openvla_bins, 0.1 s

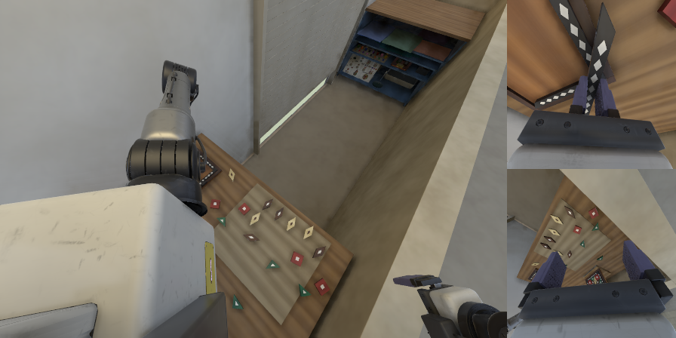R 328 280 331, 0 47 88, 16 87 -46, 94. L -329 80 844, 2 49 87, 16 86 -49, 16. Base. Camera 1668, 0 -47 -88

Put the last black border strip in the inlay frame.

128 128 128 128 128 128 255 122 116 135 129 121 116 1 128 128 128
